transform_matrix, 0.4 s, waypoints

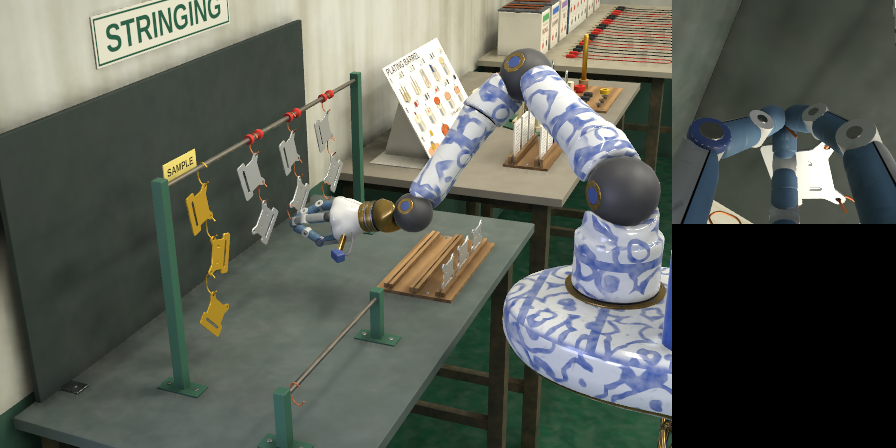R 688 -79 146, 97 -1 -23, 23 1 97, 1, tips 0 -7 147, 7 5 147, -8 5 147. Base. Camera -138 1449 855, 40 -83 -38, -90 -42 -4
matrix: 0.006 0.233 0.973 0.688 1.000 0.014 -0.009 -0.079 -0.015 0.972 -0.233 0.146; gripper: 0.001; thumb: 0.000 -0.007 0.147; index: 0.007 0.005 0.147; middle: -0.008 0.005 0.147
base: 0.000 0.000 0.000

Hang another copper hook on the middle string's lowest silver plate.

matrix: 0.004 0.227 0.974 0.688 1.000 0.015 -0.007 -0.079 -0.016 0.974 -0.227 0.146; gripper: 0.009; thumb: 0.000 -0.013 0.147; index: 0.011 0.007 0.147; middle: -0.012 0.008 0.147
